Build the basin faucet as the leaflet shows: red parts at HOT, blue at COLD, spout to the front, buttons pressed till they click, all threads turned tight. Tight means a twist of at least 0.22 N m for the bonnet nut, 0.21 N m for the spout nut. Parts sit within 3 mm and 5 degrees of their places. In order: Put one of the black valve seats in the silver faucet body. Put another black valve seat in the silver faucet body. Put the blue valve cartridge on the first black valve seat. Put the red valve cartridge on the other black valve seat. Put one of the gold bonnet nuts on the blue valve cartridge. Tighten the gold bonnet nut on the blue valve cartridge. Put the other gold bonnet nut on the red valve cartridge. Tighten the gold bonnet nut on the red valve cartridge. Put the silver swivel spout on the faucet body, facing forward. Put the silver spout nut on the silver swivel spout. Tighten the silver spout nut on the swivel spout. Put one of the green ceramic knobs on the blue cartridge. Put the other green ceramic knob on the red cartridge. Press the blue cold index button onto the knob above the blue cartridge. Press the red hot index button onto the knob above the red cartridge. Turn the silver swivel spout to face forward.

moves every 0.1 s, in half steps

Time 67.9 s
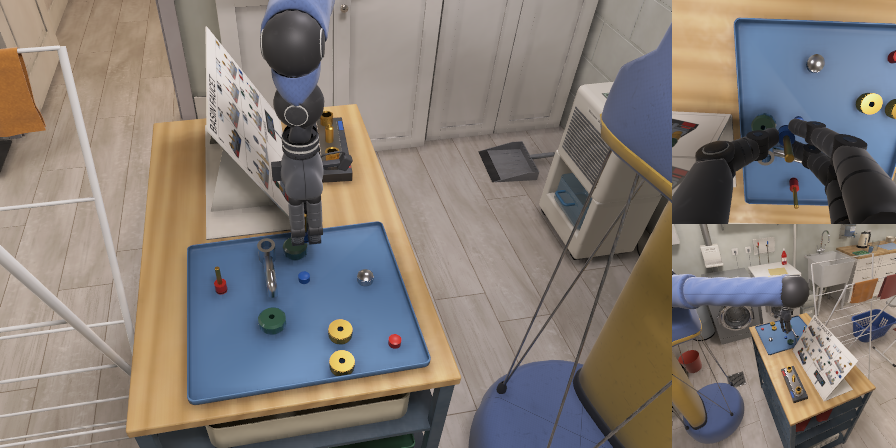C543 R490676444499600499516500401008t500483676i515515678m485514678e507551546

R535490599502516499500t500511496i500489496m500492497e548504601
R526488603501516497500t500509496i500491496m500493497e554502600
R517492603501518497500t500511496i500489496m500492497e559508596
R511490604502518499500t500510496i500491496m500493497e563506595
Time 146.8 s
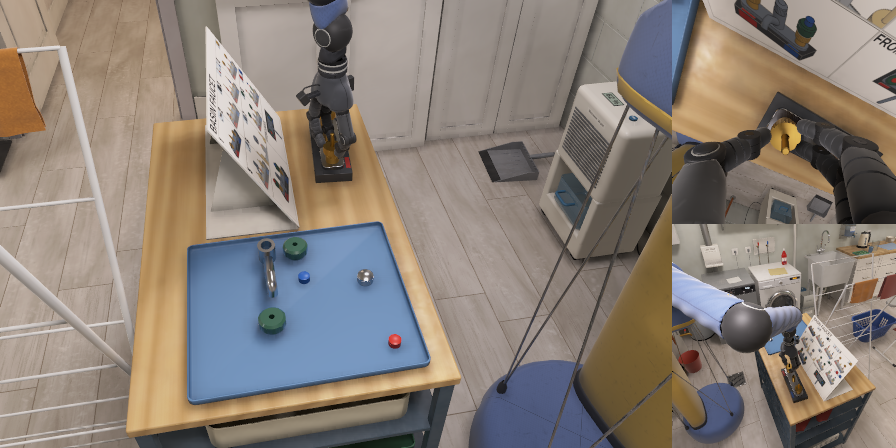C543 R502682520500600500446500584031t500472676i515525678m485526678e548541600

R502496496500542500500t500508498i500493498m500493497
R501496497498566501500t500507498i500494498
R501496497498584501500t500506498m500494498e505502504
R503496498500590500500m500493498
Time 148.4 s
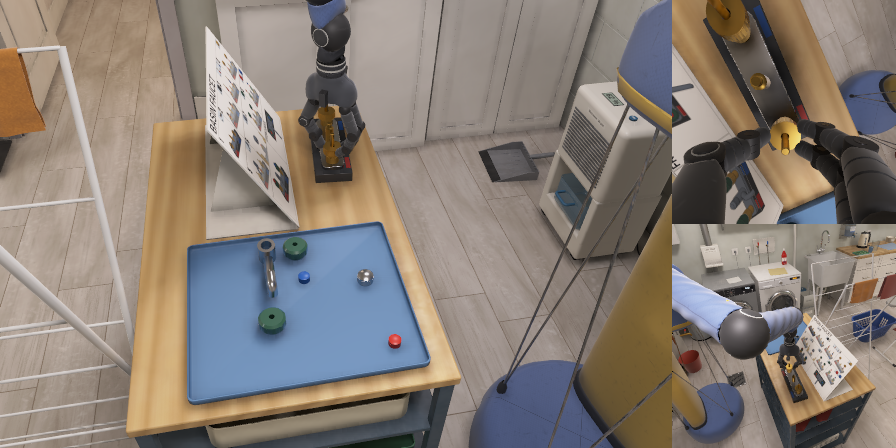C543 R502683520500600500589500454031t500471676i515526678m485525677e550544601

R502496499500592500500i500492498
R503496498500592500500
R503496498501592502500
R503496498500594500500e500498500
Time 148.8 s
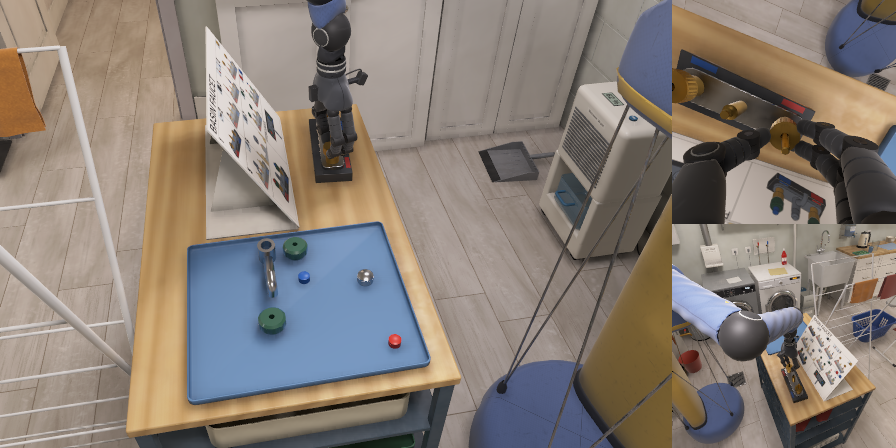C543 R502683520500600500538500408031t500471676i515525678m485525677e551546602

R503496498500594500500
R503496498500594500500
R505498497500594500500
R503496498500592500500t500511497m500495499
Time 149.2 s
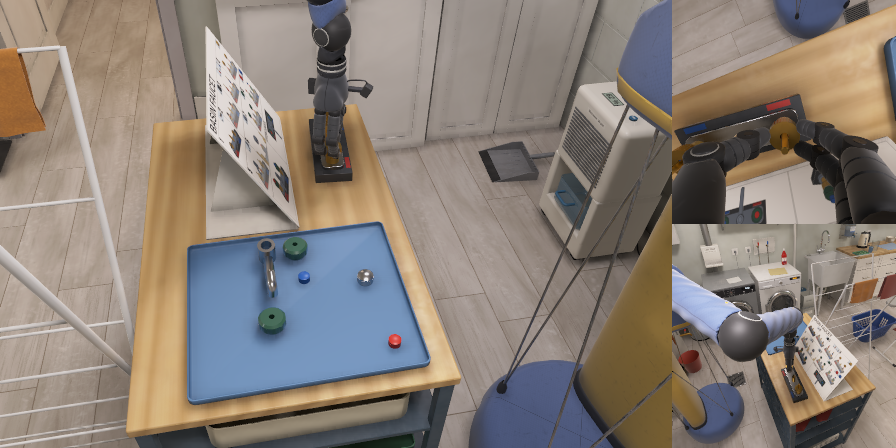C543 R502683520500600500468500405031t500471676i515525678m485524677e551546602

R505496497500594500500e500500500
R505496497500594500500
R504496495501592502500
R504498495500592500500
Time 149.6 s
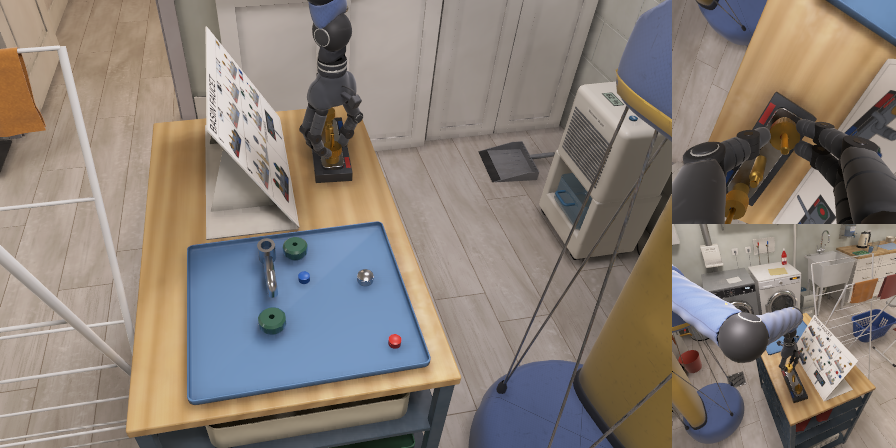C543 R502683520500600500414500450031t500471676i515525678m485525677e551547602

R502498496500592500500
R502496496500592500500t500510497i500494498e499500498
R503496498500586500500
R502498499500550500500t500509497
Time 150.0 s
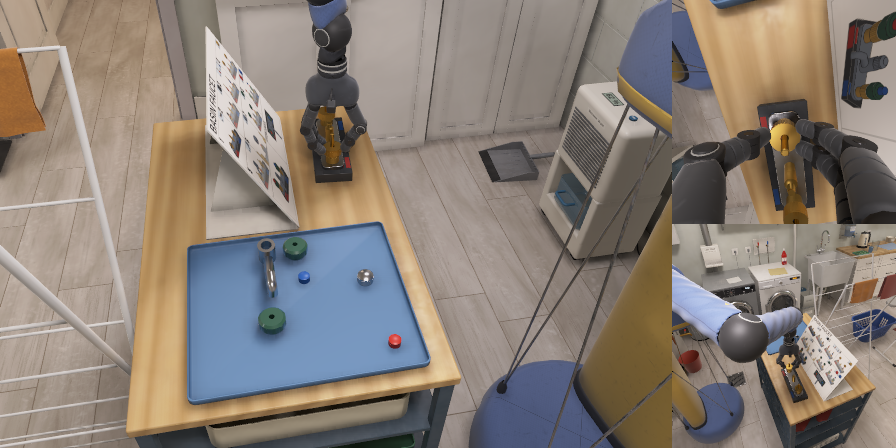C543 R502683520500600500401500515031t500472676i515524678m485526678e551547602

R503498501500516500500i500495499
Rt500508498
hold
R503498498t500506498i500496499m500495499
Rt500502500i500499500m500499500
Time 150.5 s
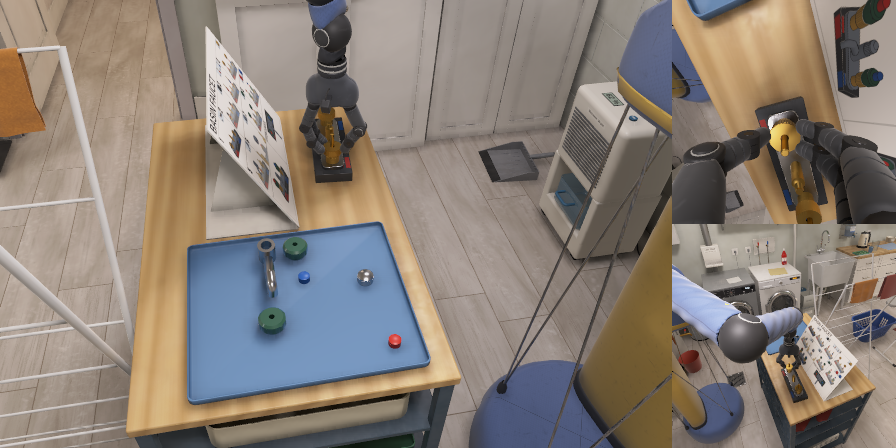C543 R502683520500600500403500522031t500471676i515524678m485526678e551547602

R503498498501496502500t500499500i500501500m500501500
R504498500501484502500t500498500i500502500m500502500
R504498500500468500500t500496500i500504500m500503500
R503498501500442500500t500495500i500505500m500505500
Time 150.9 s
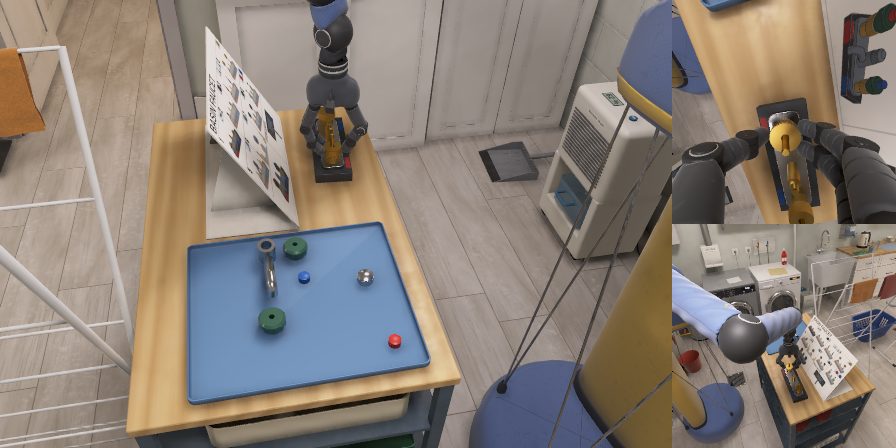C543 R503683520500600500400500510036t500469677i515527678m485529678e551547602

R502496499500420500500i500506500m500505500
R502496499500408500500t500498500m500503500e500496500
R503496501500406500500
R502496499500408500500
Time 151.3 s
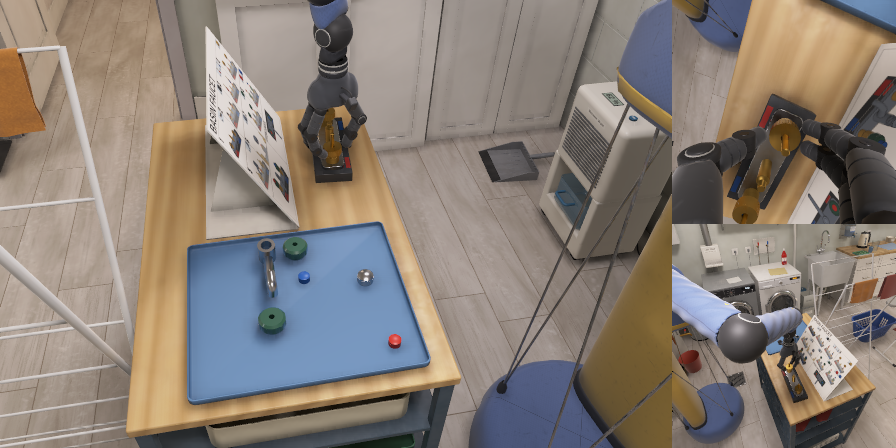C543 R503683520500600500411500454045t500465677i515533678m485533678e552547602

R502498499500408500500e497492499
R500496500500408500500
R500496500500408500500
R502496499502408499500
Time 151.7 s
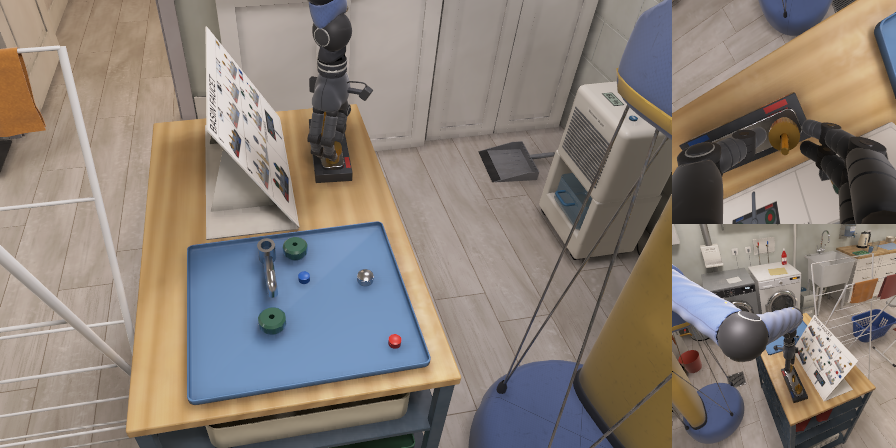C543 R502683520500600500463499407045t500465677i515533678m485533678e551546602

R502496499502408499500
R502498499500408500500e499498498
R502498499500408500500
R501498497500408500500
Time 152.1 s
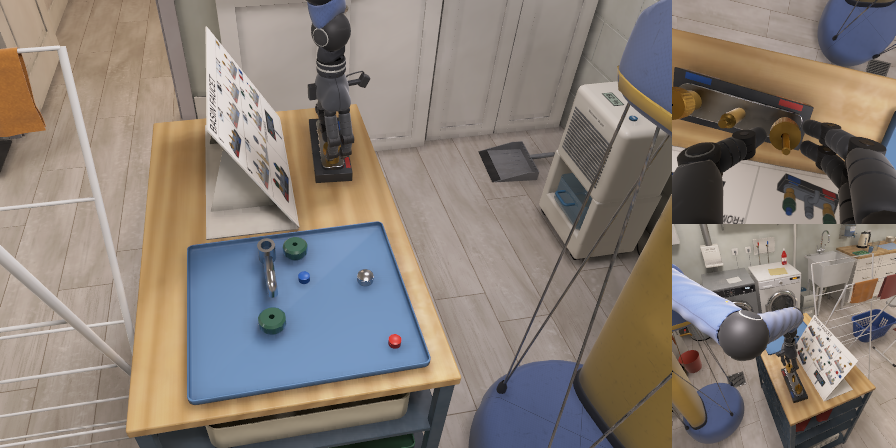C543 R502683520500600500540500409045t500465677i515533678m485533678e550545601

R502498496500408500500e498496501
R501496497500406500500
R501494497500408500500
R502496496500408500500e497494499
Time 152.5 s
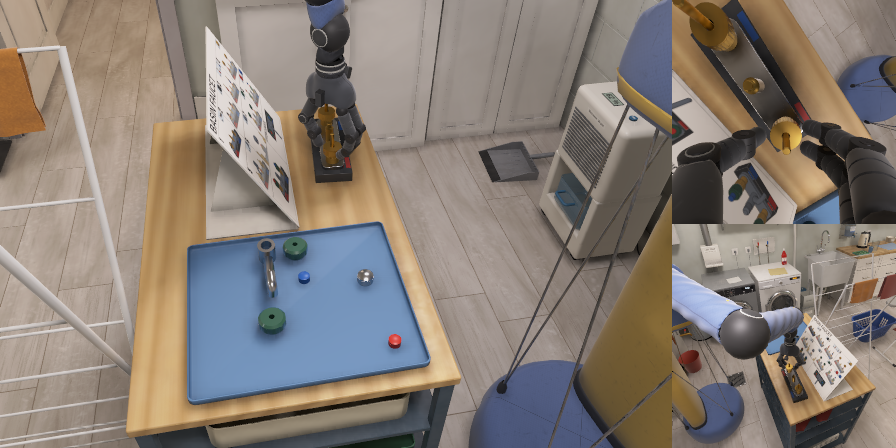C543 R501683520500600500586500449045t500465677i515533678m485533678e550545601

R503498498500406500500
R502496496500408500500
R502496496500408500500e497494499
R502496496500408500500
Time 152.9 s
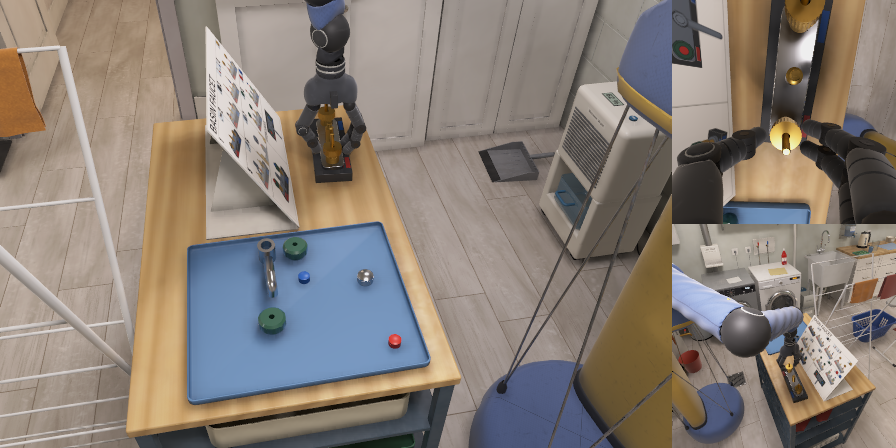C543 R502683520501600500597499526045t500465677i515533678m485533678e549543600

R502496496500406500500
R503498498500406500500
R504498500498408501500e503498501
R504496500498408501500
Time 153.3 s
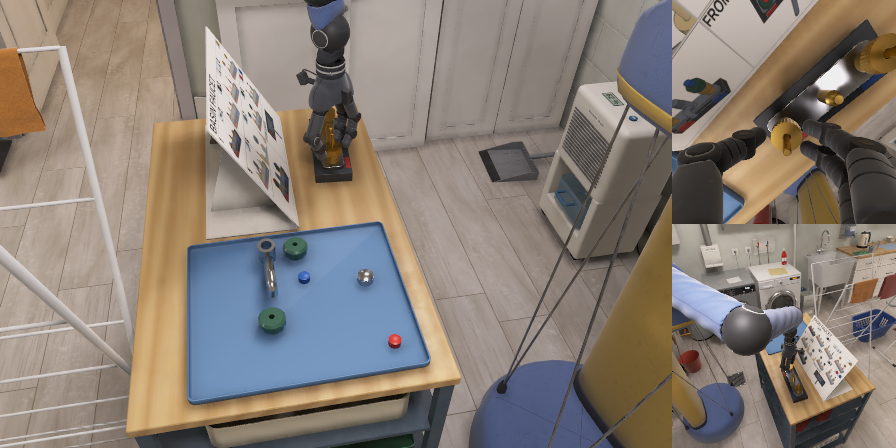C543 R502683520500600500556500583045t500465677i515533678m485533678e548543600

R503496498500406500500
R505498497500406500500e496494498
R503496498500408500500
R504496500500408500500
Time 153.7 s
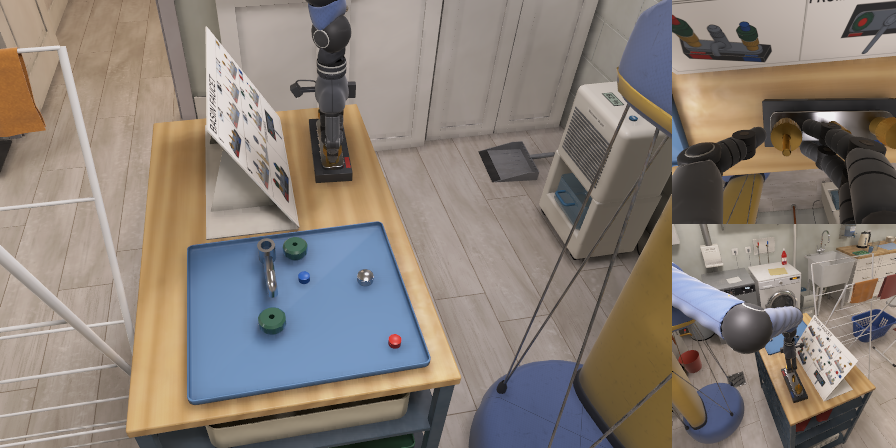C543 R502683519500600500488500599045t500465677i515533678m485533678e548542600

R504498500500408500500
R504496500500422500500e500498500
R504496500500460500500
R503496498500490500500
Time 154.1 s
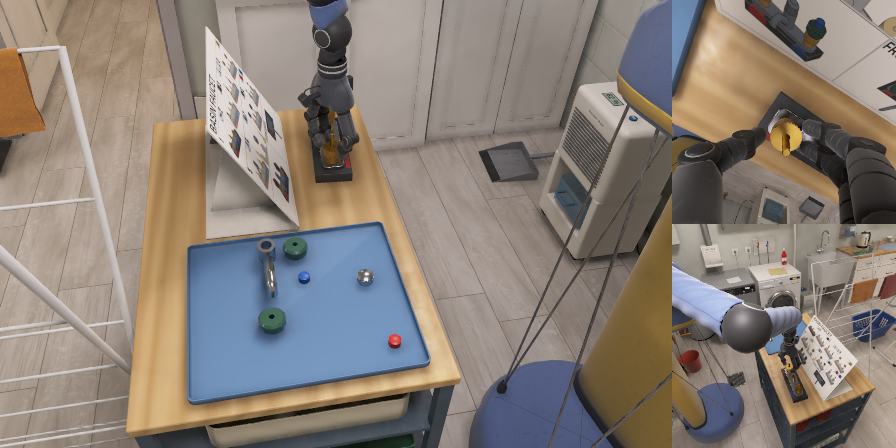C543 R503683520500600500439500579045t500465677i515533678m485533678e548541600

hold
hold
R502498499t500505500i500495500m500494500
R502498499501502502500
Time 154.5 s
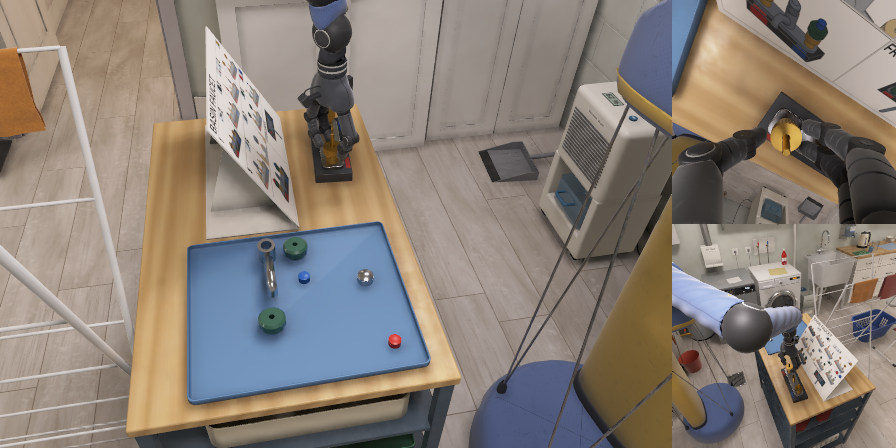C543 R502683519500600500439500579040t500468677i515531678m485531678e548541600

R502496499501504502500t500505500i500495500
R502496499500506500500t500501500i500499500m500499500
R503496498500516500500t500505498i500496498m500495498
R503496498500530500500t500511496i500492497m500491497
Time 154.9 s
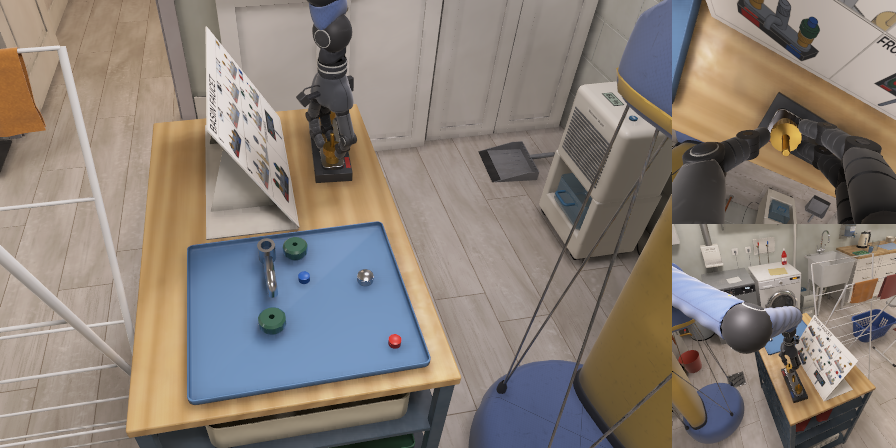C543 R502683519500600500447500585033t500472676i515527678m485528678e548541600

R502498499500556500500t500507498i500495499m500494498
R502498499500578500500t500508498i500494499m500492498e500502500
R502496499500590500500t500511497i500492498m500489497
R501496497500594500500t500513496i500490497m500488497
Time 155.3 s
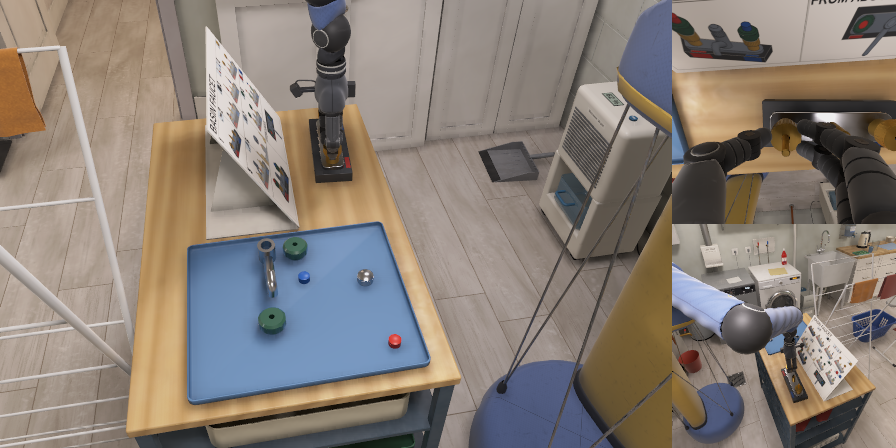C543 R502683520500600500504500600031t500473676i515526677m485527678e548542600

R503498498501592502500t500514495i500489497m500487496e500504500
R503498498501592502500t500515495m500486496
R503496498500592500500i500488497m500485496
R503496498500592500500m500486496
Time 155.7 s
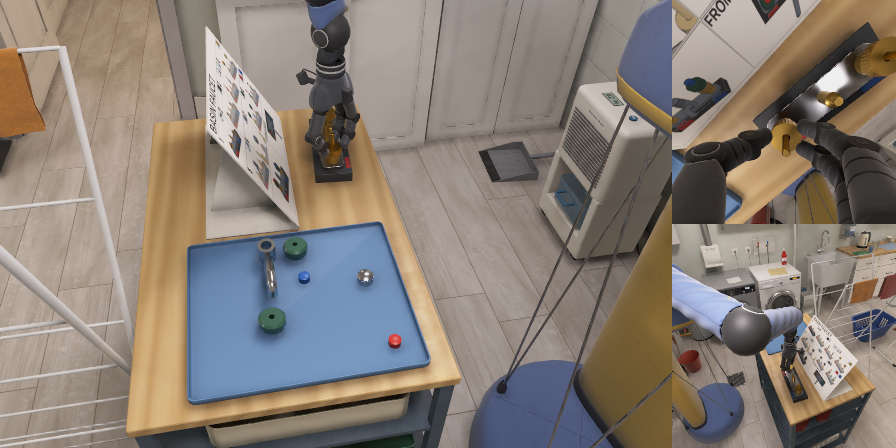C543 R502683520500600500568500573030t500473676i515526677m485527678e549543600

R503498498500592500500t500514496i500489497e502500503
R503498498500594500500t500513496m500487497
R502496496500592500500i500490497m500488497
R502496496501592502500t500512496i500491497m500489497
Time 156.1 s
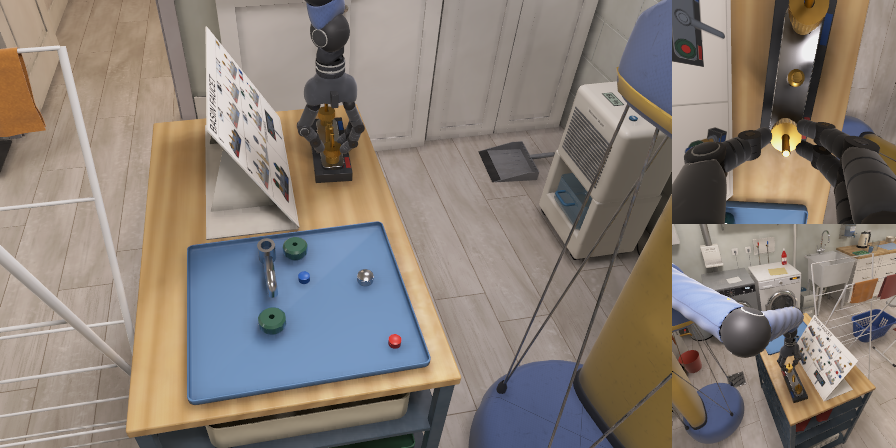C543 R502683520501600500599499511030t500473676i515526677m485526678e549544600

R502498496501594502500t500511497i500492498m500490497e502502503
R502498496500592500500
R502496496500592500500t500510497
R502498496498592501500m500491498
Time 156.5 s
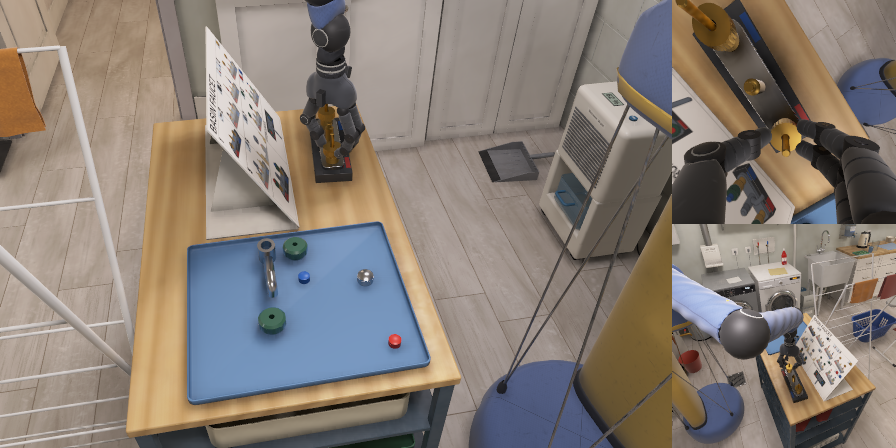C543 R502683521500600500582500443031t500473676i515526678m485526678e550545601

R502498496498592501500i500493498e504500502
R502498496500592500500t500510497m500492498
R502498496500592500500i500494498
R502498496501594502500t500509497
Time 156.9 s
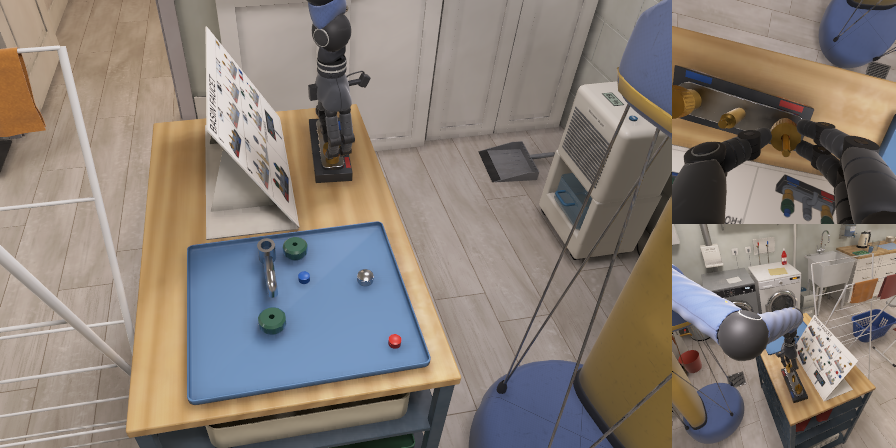C543 R502683521500600500534500406031t500472676i515526678m485526678e551545602

R502498496501592502500
R502498496500592500500e502500503
R502498496500592500500t500511497
R502498496500590500500i500493498m500491497
